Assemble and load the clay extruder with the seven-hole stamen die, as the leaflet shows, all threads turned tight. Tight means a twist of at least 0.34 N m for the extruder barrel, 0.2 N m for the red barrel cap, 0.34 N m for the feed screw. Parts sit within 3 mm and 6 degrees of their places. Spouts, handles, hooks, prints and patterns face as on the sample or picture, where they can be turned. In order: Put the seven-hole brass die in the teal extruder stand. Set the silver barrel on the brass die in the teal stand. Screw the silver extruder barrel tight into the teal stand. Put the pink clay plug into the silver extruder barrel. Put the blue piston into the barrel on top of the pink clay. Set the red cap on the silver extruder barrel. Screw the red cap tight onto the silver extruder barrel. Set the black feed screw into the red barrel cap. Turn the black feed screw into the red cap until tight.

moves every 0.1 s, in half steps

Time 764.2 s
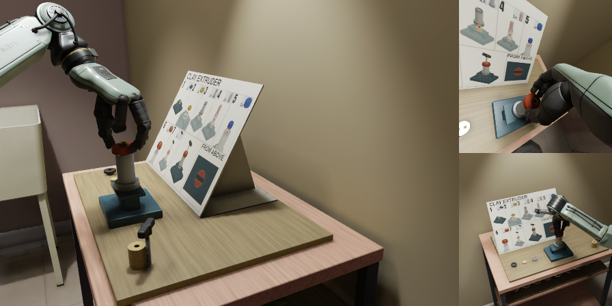C517 R443551441500600499597500476043t521525648i531587650m508587650r487551568e382520370

R499500499501418501500t500496500i500504500m500504500
R500498497501418501500t499496500
R501498499501424499500m500503500r500499501
R500500500501428499500t499499500r500498506
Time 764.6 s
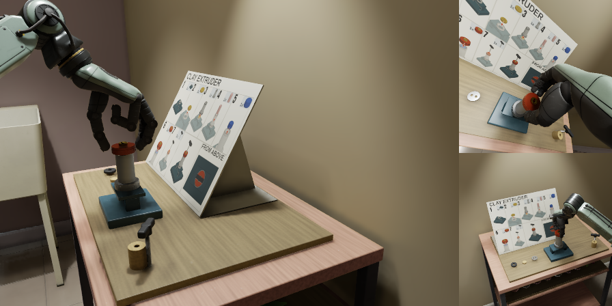C517 R443551441500600499594500534051t520521649i531591650m508591650r487551568e379524357

R499500501503430500500r500497508
R500500500503432500500r500498508
R501500499503432500500r500499506
R501498499501432501500r500500504
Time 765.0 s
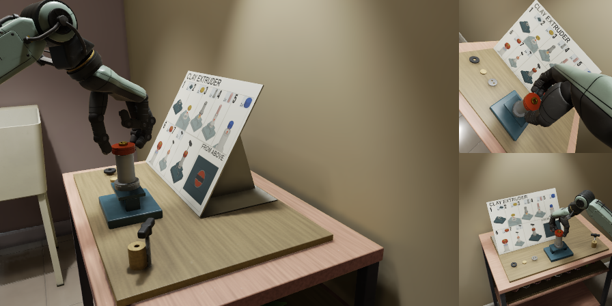C517 R443551441500600499564500577051t520521649i531591650m508591650r487548578e379525351

R501498501500432500500
R501500501500432500500
R500500500501432501500
R500500500501430501500
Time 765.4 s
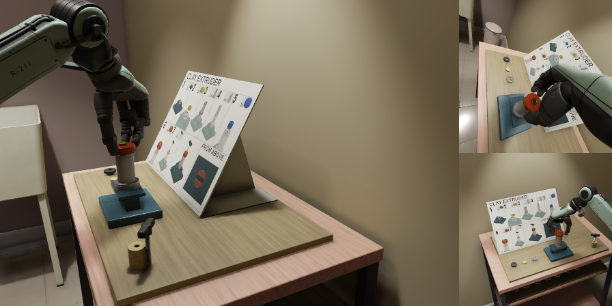C517 R443551441501600500517500599051t520521649i531591650m508591650r487548579e384524352

R501500499501426501500
R501500499499422501500
R501500501499418501500
R501500501499418501500
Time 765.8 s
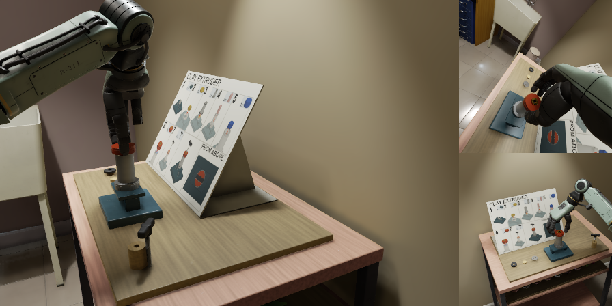C517 R443552441501600500458500591051t520521649i531591650m508591650r487548579e396520360

R500498500499416501500
R500498500499420501500t500502500i500498500m500498500
R500498500500444503500t500505500i500494500m500494500
R500498500499470501500
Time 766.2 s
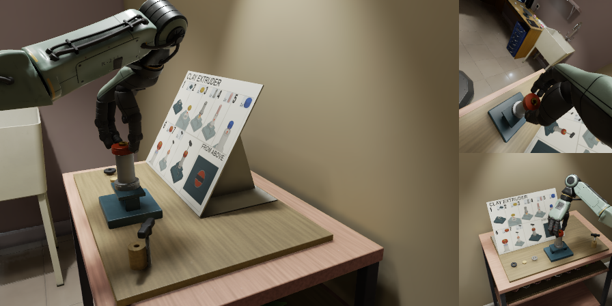C517 R443551441500600501420500560045t520524649i531587650m508587650r487548579e407513370

R499500499499486501500t500504500i500494500m500494500
Rt500504500i500494500m500499500
R499500499500504500500t500502500i500498500m500498499
R501500499499514499500t500506499i499498499m500497498r500500498
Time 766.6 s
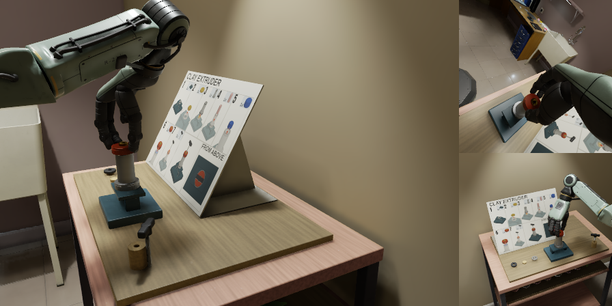C517 R443551441500600501419500559041t519525649i531584651m508585650r487548579e408512371

R501500499500540500500t501510498i499496498m500495498r500500496
R500500500500566500500t501508499i499496499m500496499
R499500499500578500500t501509499i499494499m500495499r500500496
R499500499500578500500t502509499m500494499r500500497
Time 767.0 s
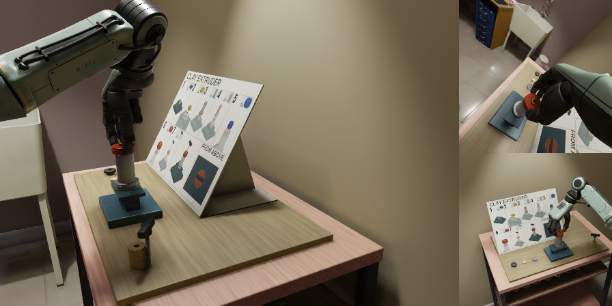C517 R443551441500600500457500590039t519527649i531585650m508585650r487548574e400518363

R499500499501578499500r500500497
R499500499501578499500r500501497
R499500499500576500500r500501497
R499500499500574500500
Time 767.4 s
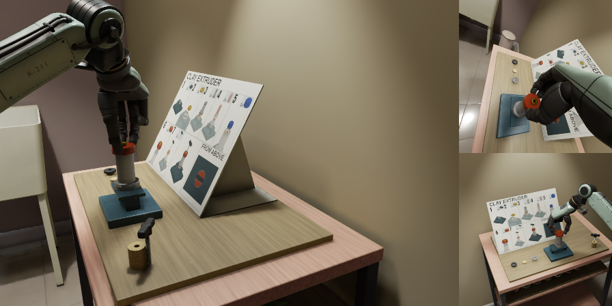C517 R443551441500600500514501599039t519526649i531585650m508584650r487549571e388523355

R499500499500572497500t502509498r500501497
R499502499500568497500
R499500499500566500500
R499500499500566500500r500502499
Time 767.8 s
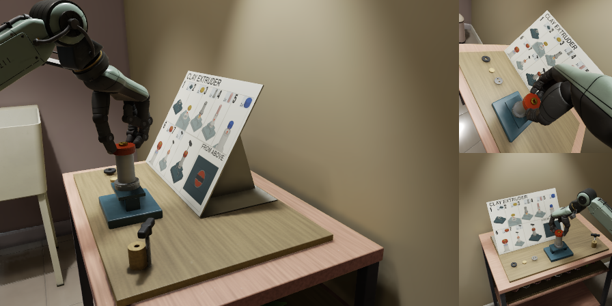C517 R443551441499600500561500579039t520527648i531585650m508584650r487550568e380525351

R497502500499566499500
R497500500499568499500
R497500500499568499500
R499500501499570499500
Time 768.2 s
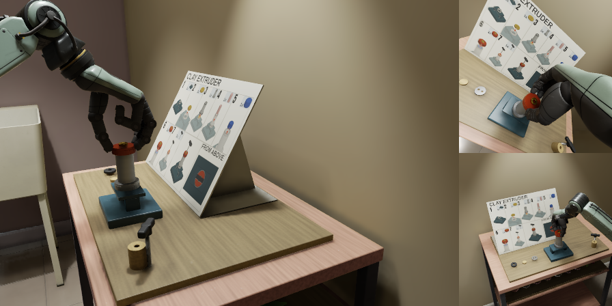C517 R443552441500600500592500539039t520527648i531585650m508584650r487552568e378525353

R500500500497574500500
R500500500499576501500
R499502501497578500500
R499500501497578500500
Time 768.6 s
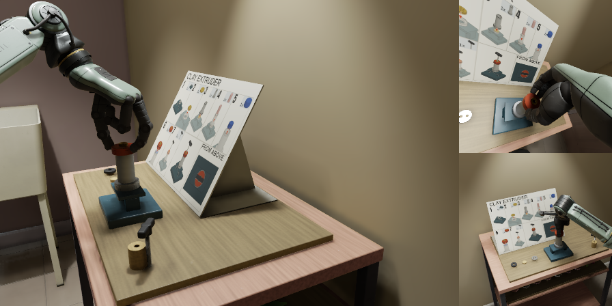C517 R443552441500600500598500481039t520526648i531584650m508584650r487552568e381522365

R499500501497578500500
R499500501499556501500
hold
R500500500499504501500
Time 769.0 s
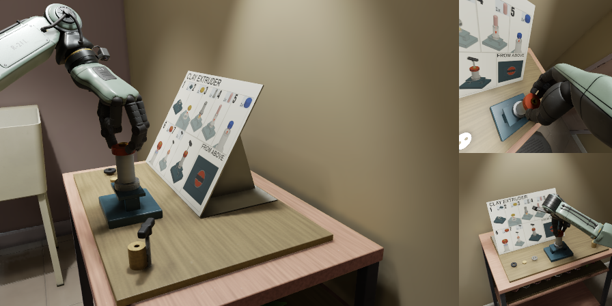C517 R443552441500600500587500451039t519526648i531584650m508584650r487552568e384518375

hold
Rt501509499m500496499
R499500501500498500500t500504500i500498500m500498500
R500500500500496500500t499500500i500501500m500501500
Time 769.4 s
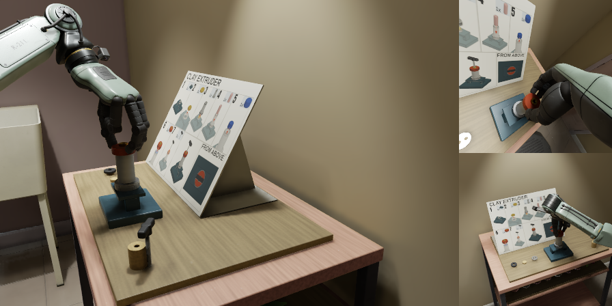C517 R443552441500600500587500452040t520526649i531585650m508584650r487552568e384518375

R499500499500492500500t500499500
R499500499500484500500i500501500
R500502500500462500500t500499500m500501500
R500500500500436500500t500498500i500502500m500502500
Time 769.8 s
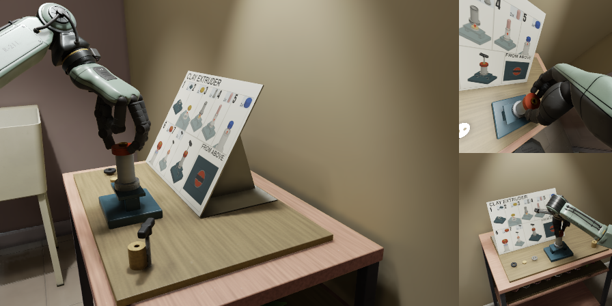C517 R443552441499600499596500472043t520525649i531587650m508586650r487552568e382519371

R500500500500422500500t500495500i500504500m500505500
R500500500501418499500m500505500
R500500500501422499500t500498500i500503500r500499502
R499500499503428500500r500498506
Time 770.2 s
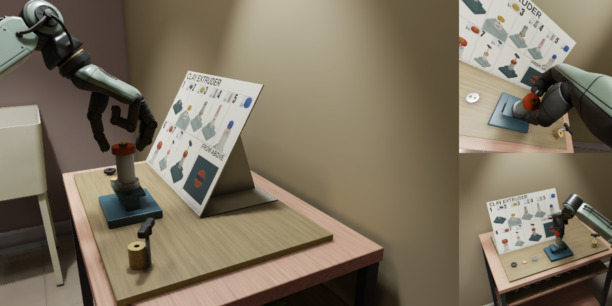C517 R443552441500600499595500531051t519521649i531591650m508591650r487551569e379524357

R500500500501430501500t500501500r500497508
R500500500500432500500r500498508
R500500500501434499500r500499506
R500500500503434500500
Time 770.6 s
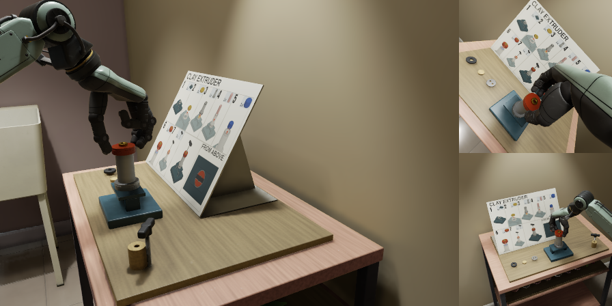C517 R443552441501600499567500574051t520521649i531591650m508591650r487549578e378525351

R501500499501432501500r500500502
R501500499501432501500
R500500500500432500500
R500500500499432501500
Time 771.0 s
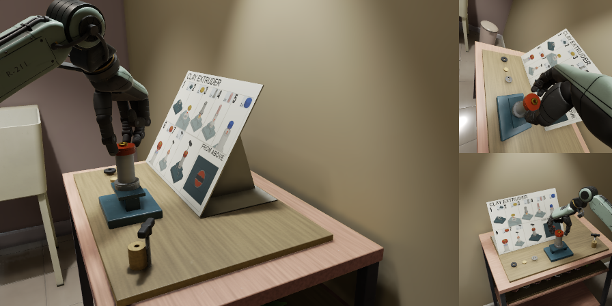C517 R443552441501600500521500598051t520521649i531591650m508591650r487549579e383524352

R501502499499428501500
R501502499499422501500
R500500500499420501500
R501498501500418503500
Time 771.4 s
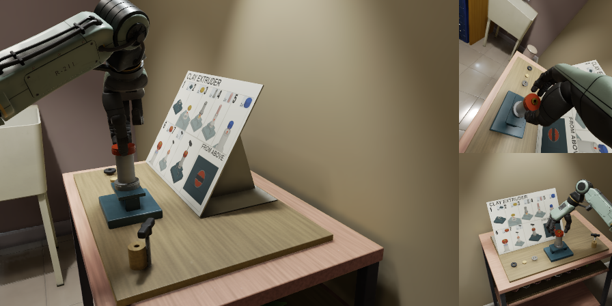C517 R443552441501600500463500593051t520521649i531591650m508591650r487549579e394520359

R501500499499416501500
R500500500499416501500i500498500m500499500
R500500500499436501500t500504500i500495500m500495500
R500498500499462501500t500505500i500494500m500494500
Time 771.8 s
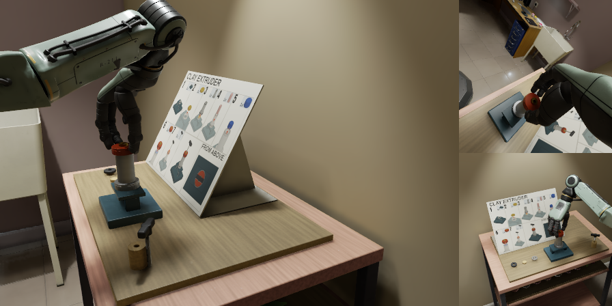C517 R443552441501600501421500562046t520523649i531588650m508588650r487549579e406513369

R499498499499482501500i500494500m501494500
R499498499499492501500t500499500i500493500m501494500
R499500499499500501500i500498500m500494500
R500500500499510499500t500504499i499498499m500498499
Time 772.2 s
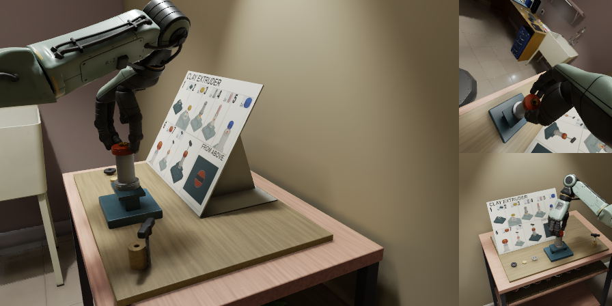C517 R443552441500600501418499558042t520523649i531584651m508583651r487549579e408512371

R501502499499534499500t501510499i499498499m500498498r500500498
R501502499500560500500t501512498i499496499m500497498r500500496
R501500499500576500500
R500500500500580500500i499495499m499495499r500500497
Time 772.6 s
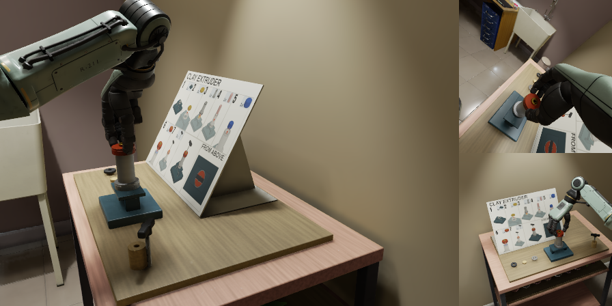C517 R443552441500600500453500588039t520526648i531584650m508585650r487549576e401517364

R500500500501580499500i499494499r500500497
R500500500501578499500m500494498r500500497
R500500500500576497500r500500497
R500500500499574499500r500501497
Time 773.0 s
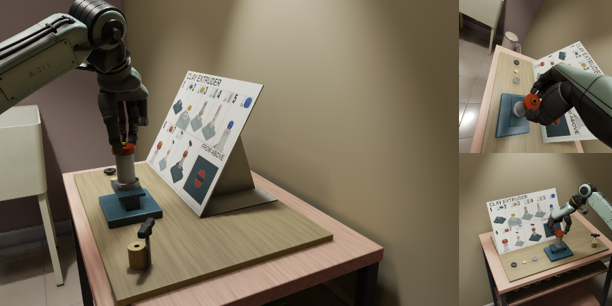C517 R443552441500600500510500600039t520526648i531584650m508584650r487549572e388523355

R500500500500570500500
R499500499501568499500r500501497
R499500499500566497500
R499500499499564499500
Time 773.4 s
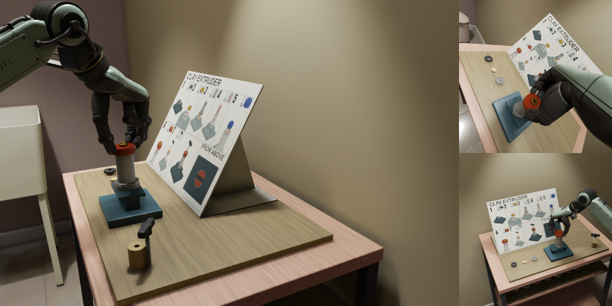C517 R443552441500600500558500582039t520526648i531584650m508584650r487550569e380525350

R499500499500564500500t500509499r500501498
R500502497500566500500
R500502497497568500500
R499500499497570500500
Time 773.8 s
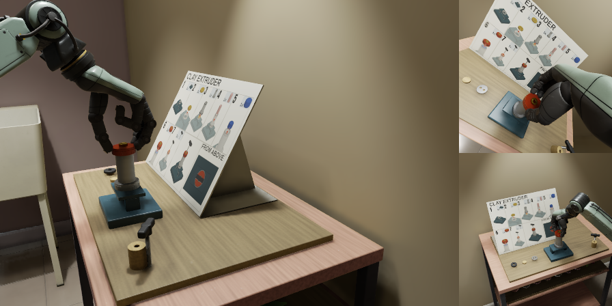C517 R443552441500600500590500543039t520526649i531584650m508584650r487551567e378525352

R500502500499572501500
R500502500500574500500
R499500499499578499500
R499500499499578501500
